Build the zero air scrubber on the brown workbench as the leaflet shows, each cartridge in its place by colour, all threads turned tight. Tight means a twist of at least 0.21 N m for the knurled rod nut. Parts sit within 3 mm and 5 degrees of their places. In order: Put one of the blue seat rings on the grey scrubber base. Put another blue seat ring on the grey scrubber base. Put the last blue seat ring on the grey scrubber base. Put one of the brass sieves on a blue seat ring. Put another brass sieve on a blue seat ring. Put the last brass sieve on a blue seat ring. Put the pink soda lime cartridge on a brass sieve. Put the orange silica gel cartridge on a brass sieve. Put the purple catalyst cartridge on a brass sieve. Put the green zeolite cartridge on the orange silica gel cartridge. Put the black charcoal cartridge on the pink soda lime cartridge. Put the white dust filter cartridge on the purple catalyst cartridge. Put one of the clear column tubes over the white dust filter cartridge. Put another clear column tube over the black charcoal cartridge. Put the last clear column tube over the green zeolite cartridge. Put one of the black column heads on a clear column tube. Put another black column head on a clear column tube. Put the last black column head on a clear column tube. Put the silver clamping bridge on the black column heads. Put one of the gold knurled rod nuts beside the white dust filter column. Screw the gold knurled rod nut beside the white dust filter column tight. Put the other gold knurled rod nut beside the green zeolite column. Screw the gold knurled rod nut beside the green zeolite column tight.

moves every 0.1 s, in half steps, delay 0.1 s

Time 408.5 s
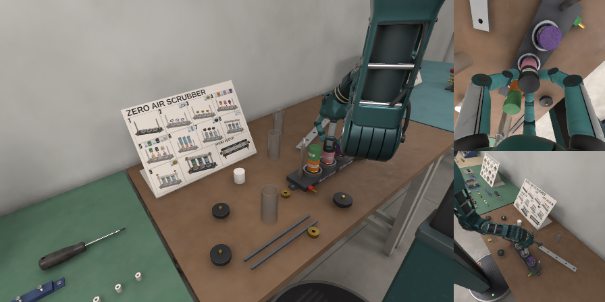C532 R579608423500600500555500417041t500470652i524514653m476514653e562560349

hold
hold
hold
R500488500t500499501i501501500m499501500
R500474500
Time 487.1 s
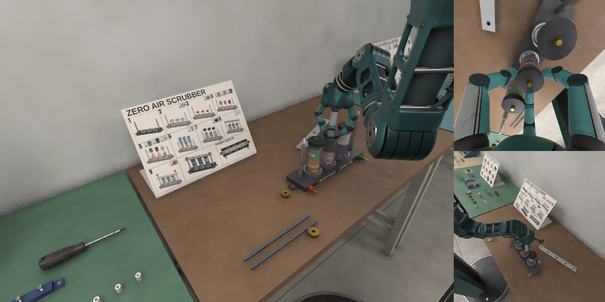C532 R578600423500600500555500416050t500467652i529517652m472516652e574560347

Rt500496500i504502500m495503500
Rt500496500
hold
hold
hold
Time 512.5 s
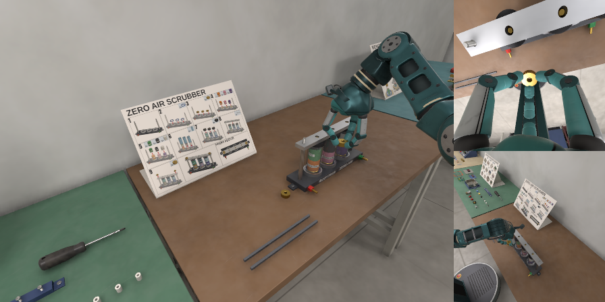C532 R578591399500600500598500478021t500479652i518511652m487507651e595554330

R570464606
R571470607
R571476607502498499500
R566480603
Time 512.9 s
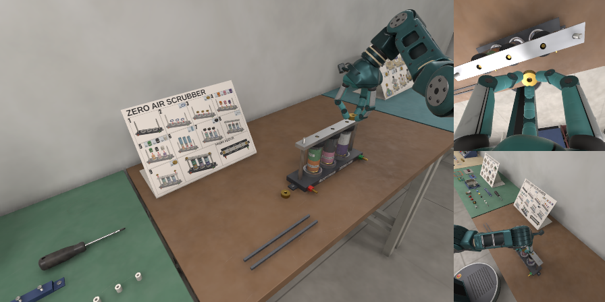C532 R593584422500600499597500477021t500479652i518511652m487507651e601544352

R562482594502496499500
R548488572
R532492549502498499500
R515496524502498499500
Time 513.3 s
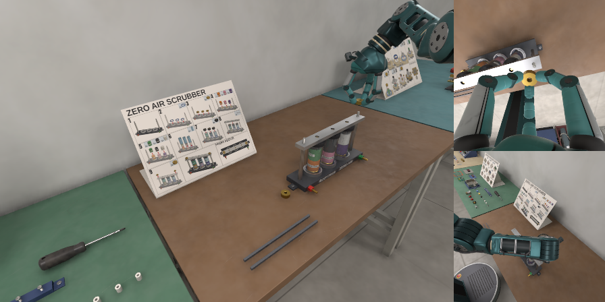C532 R606580442500600499598500479021t500479652i518511652m487507651e610522374

R504498507
hold
hold
Ri487494494m510494495
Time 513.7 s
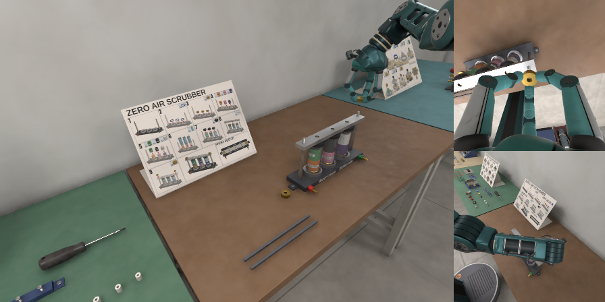C532 R607580443500600500598500480021t500479652i518511652m487507651e610521375

Ri487494494
Ri487494494
Ri487494494
Ri487494494
Ri486494494
Ri486494494
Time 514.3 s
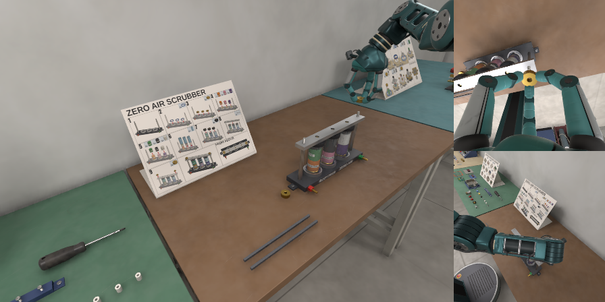C532 R607580443500600500598500480021t500479652i518511652m487507651e610521375

R500516496i486494494
R500534491i486494494
R500538491i486494494
R500532496i486494494
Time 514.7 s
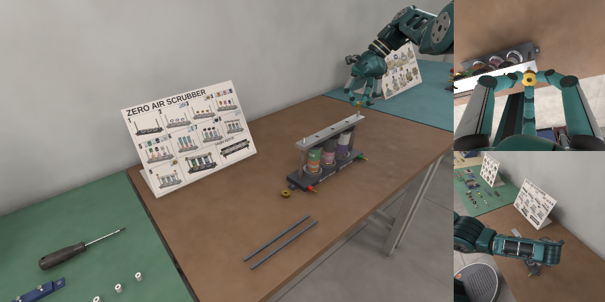C532 R607585442500600500598500480021t500479652i518510652m487507651e610522374

R500526496i486494494
R501522497i486494493
R500520500i486494493
R499520498i486494493
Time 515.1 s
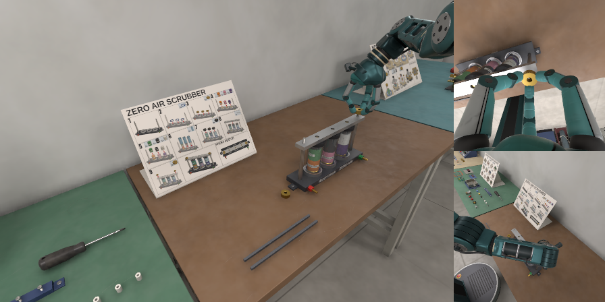C532 R607591441500600500598500480021t500479652i518510652m487507651e610522374

R499512498i486494493
Ri486494493
Ri486494493
Ri486494493
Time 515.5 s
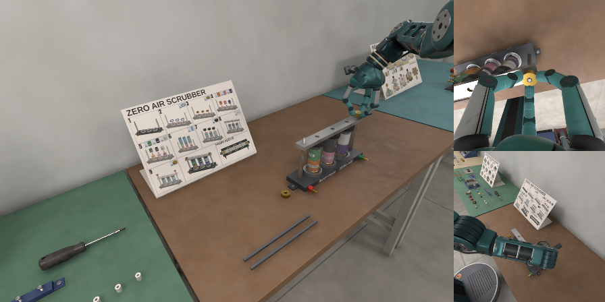C532 R607592441500600500598500480021t500479652i518511652m487507651e610521374

Ri486494493
Ri486494493
R498502496500504500500i486494494
R496502497500526500500i486494494
R496502497500552500500i486494493
R496502497500564500500i485494493
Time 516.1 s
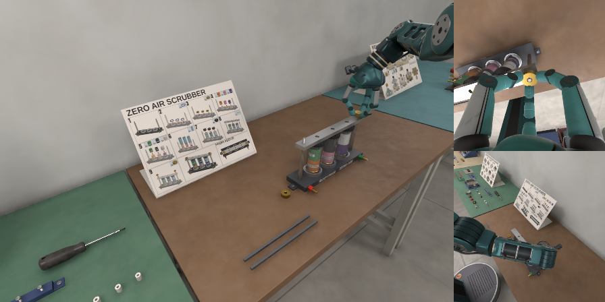C532 R607592441500600500596500472021t500480652i518511651m487507651e610524372

R496504500500568500500i485494493
R496504500500568500500i485494493
R496502500500568500500i485494493
R496502500500568500500i486494493
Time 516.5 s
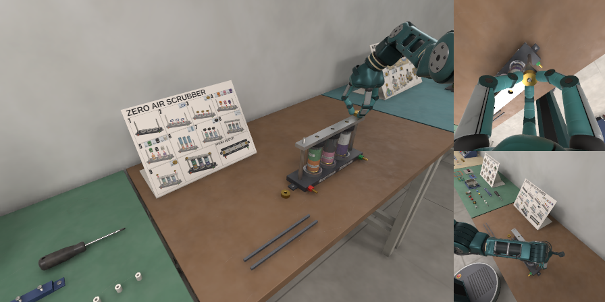C532 R606592441500600500571500430021t500480652i518511651m487507651e606534364

R496504502500568500500i485494493
R496502502500568500500i485494494
R496502502500566500500i486494494
R498502501500544500500i485494494
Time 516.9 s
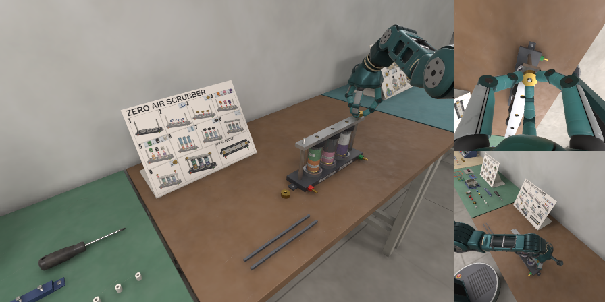C532 R606592442500600500522500402021t500480652i518511652m487507651e601539359

R498502501i485494493
Ri485494493
Ri485494493
Rt500508497i488495495m508496497
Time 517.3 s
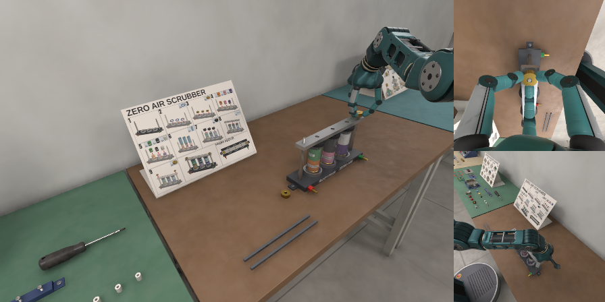C532 R605592442500600500509500400021t500480652i518511652m487507651e600539359

Rt500503499i495498498m503498499
Rt500499500i501500500m499500500
Rt500499500
Rt500498500i501501500m499501500
R500502500t500498500i501501500m498501500
Rt500495500i504502500m494503500
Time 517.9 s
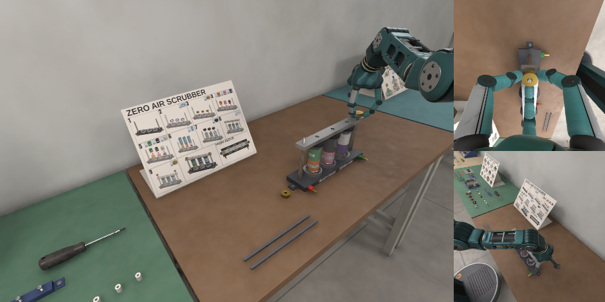C532 R605593442500600500509500400025t500477652i521512652m486508652e600539359

Rt500489500i510506500m487508500
Rt500485500i514508500m483510500
Rt500488500m485509500
Ri505503500
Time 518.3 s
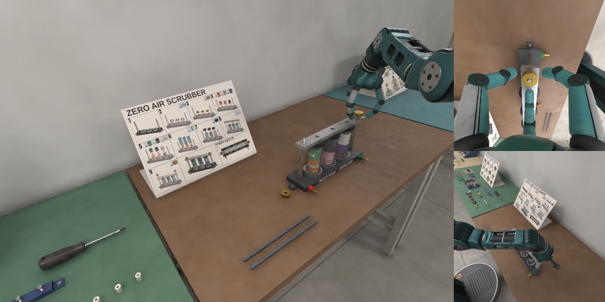C532 R605593442500600500509500400054t500464652i532518652m472516652e600539359

Ri502501500
hold
R505496502500488500500
R509492504500474500500
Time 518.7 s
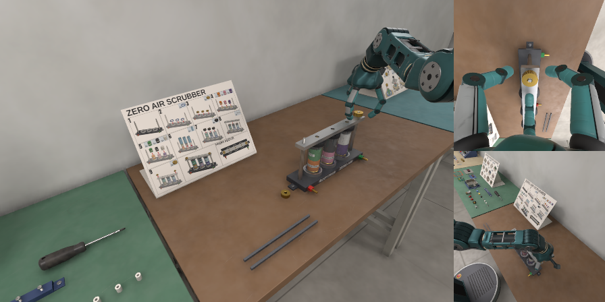C532 R605593442500600500510500401064t500460652i535520652m465520652e600539359

R508494503500468500500
R503498501500470500500
R500500500500480500500
hold
